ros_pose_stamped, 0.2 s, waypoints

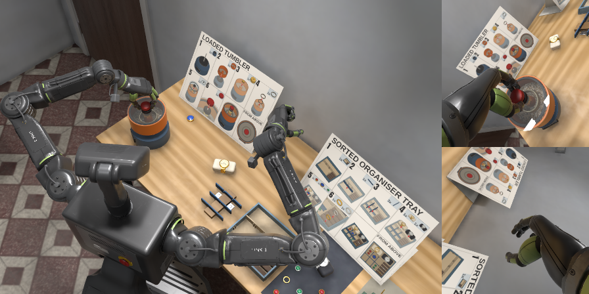R 499 -329 358, 64 -54 -55, 64 77 0, 46, tips 15 16 124, 24 77 125, 6 77 126, -10 40 66, -21 39 60. L 477 224 188, 4 -1 -100, -66 75 -3, 30, tips 15 -25 124, 24 -69 126, 6 -70 126, -10 -41 57, -21 -41 51. Base. Camera -410 -533 1522, 51 26 -82, 44 -90 -1
right_pose: {position: {x: 0.4988, y: -0.3292, z: 0.3578}, orientation: {x: 0.301, y: 0.826, z: -0.163, w: 0.448}}
right_gripper: {position: 0.0457}
right_thumb: {thumb_x: 0.0148, thumb_y: 0.0165, thumb_z: 0.1243}
right_index: {index_x: 0.0239, index_y: 0.0772, index_z: 0.1253}
right_middle: {middle_x: 0.0062, middle_y: 0.0771, middle_z: 0.1256}
right_ring: {ring_x: -0.0098, ring_y: 0.0404, ring_z: 0.0661}
right_little: {little_x: -0.0213, little_y: 0.0386, little_z: 0.0599}
left_pose: {position: {x: 0.4767, y: 0.2240, z: 0.1877}, orientation: {x: -0.352, y: 0.936, z: -0.013, w: 0.014}}
left_gripper: {position: 0.0296}
left_thumb: {thumb_x: 0.0154, thumb_y: -0.0251, thumb_z: 0.1240}
left_index: {index_x: 0.0238, index_y: -0.0692, index_z: 0.1257}
left_middle: {middle_x: 0.0061, middle_y: -0.0702, middle_z: 0.1257}
left_ring: {ring_x: -0.0099, ring_y: -0.0415, ring_z: 0.0566}
left_little: {little_x: -0.0214, little_y: -0.0409, little_z: 0.0514}
base: {forward: 0.0000, left: 0.0000, turn_left: 0.000}

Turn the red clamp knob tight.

right_pose: {position: {x: 0.4989, y: -0.3292, z: 0.3577}, orientation: {x: 0.301, y: 0.826, z: -0.163, w: 0.448}}
right_gripper: {position: 0.0454}
right_thumb: {thumb_x: 0.0154, thumb_y: 0.0163, thumb_z: 0.1251}
right_index: {index_x: 0.0239, index_y: 0.0777, index_z: 0.1253}
right_middle: {middle_x: 0.0061, middle_y: 0.0771, middle_z: 0.1256}
right_ring: {ring_x: -0.0098, ring_y: 0.0404, ring_z: 0.0659}
right_little: {little_x: -0.0209, little_y: 0.0391, little_z: 0.0595}
left_pose: {position: {x: 0.4764, y: 0.2265, z: 0.1876}, orientation: {x: -0.163, y: 0.987, z: -0.015, w: 0.006}}
left_gripper: {position: 0.0150}
left_thumb: {thumb_x: 0.0149, thumb_y: -0.0324, thumb_z: 0.1223}
left_index: {index_x: 0.0232, index_y: -0.0649, index_z: 0.1248}
left_middle: {middle_x: 0.0061, middle_y: -0.0653, middle_z: 0.1241}
left_ring: {ring_x: -0.0100, ring_y: -0.0414, ring_z: 0.0564}
left_little: {little_x: -0.0208, little_y: -0.0407, little_z: 0.0516}
base: {forward: 0.0001, left: 0.0001, turn_left: 0.000}
